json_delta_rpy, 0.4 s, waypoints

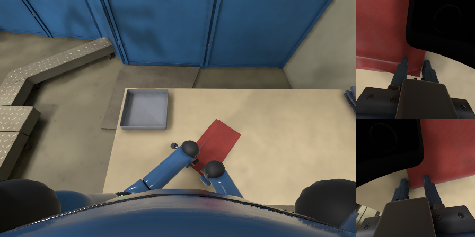R 249 -151 814, 6 -5 -100, 74 -67 7, 33. L 333 -60 814, 6 -5 -100, -74 67 -8, 31. Base. Head 0 60. Camera 94 2 1685, 50 0 -87, 0 -100 0

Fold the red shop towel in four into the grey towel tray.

{"right": {"position": {"x": 2.0, "y": -2.0, "z": -3.2}, "rotation": {"roll": -0.5, "pitch": -0.5, "yaw": 0.0}, "grip": 0.29}, "left": {"position": {"x": 2.7, "y": -1.1, "z": -2.3}, "rotation": {"roll": -0.1, "pitch": -0.5, "yaw": 0.0}, "grip": 0.31}, "base": {"forward": 0.1, "left": -0.2, "turn_left": 0.0}, "head": {"pan": -0.1, "tilt": 0.0}}
